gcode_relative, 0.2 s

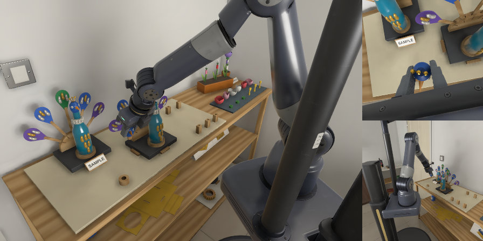R 348 427 193, 41 27 -87, 54 -84 -1, 30. Base. Camera -302 481 625, 80 -29 -52, -33 -94 2

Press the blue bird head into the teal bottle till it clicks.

G91 G1 X25.5 Y-24.1 Z32.1 A0.0 B-0.1 C4.7 S19.9
